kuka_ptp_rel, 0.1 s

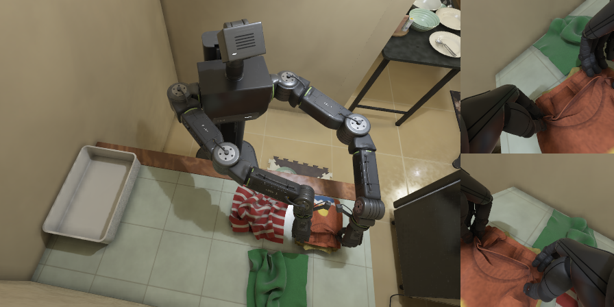R joints 88 -19 -93 39 67 -69 90, 608 190 922, -10 33 -94, 92 -33 -21, 28, tips 13 19 105, 18 60 105, 3 59 105, -10 60 102, -23 61 91. L joints 89 44 -92 61 94 -63 1, 649 306 926, -22 -1 -98, -94 28 21, 0, tips 12 -33 105, 18 -43 106, 4 -42 106, -11 -39 103, -23 -40 92. Torso joints 673. Base. Camera 738 -148 1909, -45 10 -89, 17 99 2

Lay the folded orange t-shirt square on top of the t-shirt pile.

R: PTP_REL {A1 0.00, A2 0.03, A3 -0.04, A4 0.31, A5 -0.07, A6 -0.08, A7 0.28}
R: GRIP(18.1)
R: SET_thumb({thumb_x 0.0, thumb_y -1.2, thumb_z 0.0})
